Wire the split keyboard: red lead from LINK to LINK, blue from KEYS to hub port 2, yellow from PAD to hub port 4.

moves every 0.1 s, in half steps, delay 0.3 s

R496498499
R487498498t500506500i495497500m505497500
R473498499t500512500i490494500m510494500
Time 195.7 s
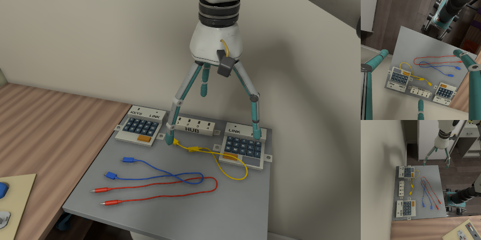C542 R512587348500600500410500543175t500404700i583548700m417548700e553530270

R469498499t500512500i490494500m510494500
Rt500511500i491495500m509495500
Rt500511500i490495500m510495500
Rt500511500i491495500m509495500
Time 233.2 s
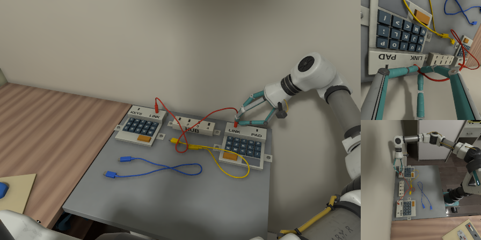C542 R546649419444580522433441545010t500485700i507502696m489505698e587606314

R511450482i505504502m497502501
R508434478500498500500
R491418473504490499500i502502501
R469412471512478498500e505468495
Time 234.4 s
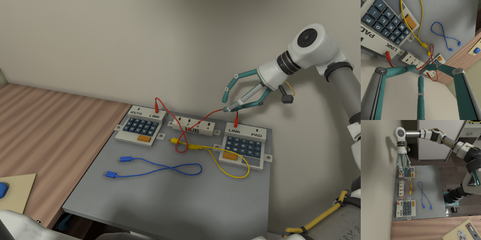C542 R531626407438577515422440485027t500480700i517510700m483510699e589600313

R413508477568408505500
R413510479570410508500
R413514479573412510500
R413518480573414512500
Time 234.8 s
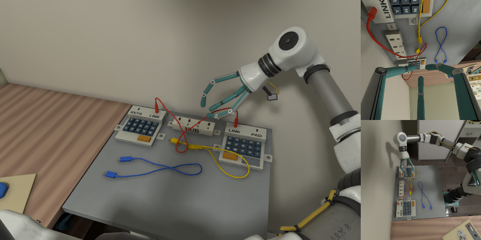C542 R515625403432573507448458425027t500480700i517510700m483510699e586605317

R413520480575414513500
R413522480576416517500
R413528480578418519500
R411532481579420523500
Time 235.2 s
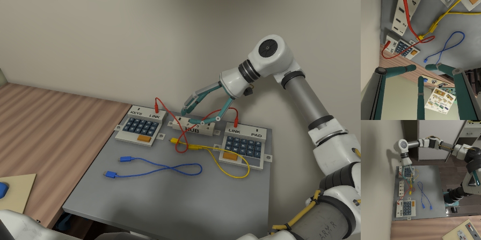C542 R500627399426568499499496400027t500480700i517510700m483510699e581612322

R411536481579420525500
R409542481580422527500
R407552480582424528500
R405562480582428528500
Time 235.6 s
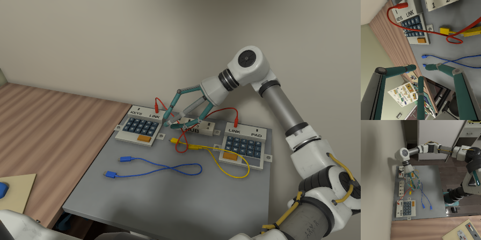C542 R485632395422562491543542421027t500480700i517510700m483510699e574622326

R409574481574438528500
R418582484561450524500
R439580488540468518500
R462572490
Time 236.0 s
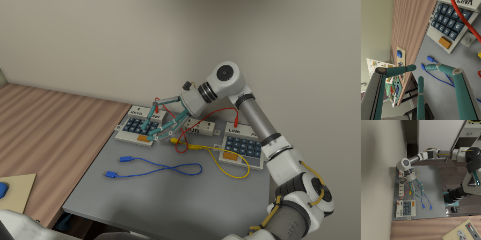C542 R469640391419555482558578476027t500480700i517510700m483510699e565634330

R481550495
R491530495502500500500
hold
R498502498
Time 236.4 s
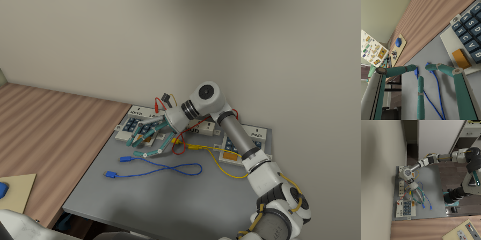C542 R457654389417551477550586512027t500480700i517510700m483510699e557644330

hold
hold
hold
R489502498
R481506497
